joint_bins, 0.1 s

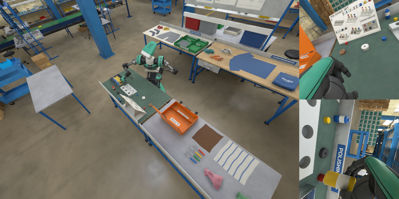R joints 63 65 -48 114 16 -96 12, 546 -436 181, -2 -82 -57, 100 -2 0, 31, tips 15 23 124, 24 69 126, 6 69 125, -10 42 56, -22 42 51. L joints 33 59 -4 136 63 -85 38, 450 203 183, 6 -19 -98, -98 19 -9, 23, tips 15 -21 124, 15 -73 125, 6 -43 74, -10 -40 66, -21 -39 60. Torso joints 197. Base. Camera 1958 658 1656, -58 -25 -78, -26 96 -12

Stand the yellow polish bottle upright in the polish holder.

128 129 128 128 128 128 128 45 128 128 128 128 128 128 128 128 128 128 128 128 128 128 128 129 128 128 129 128 127 129 59 128 128 128 128 128 128 128 128 128 128 128 128 128 128 128 128 139 144 128
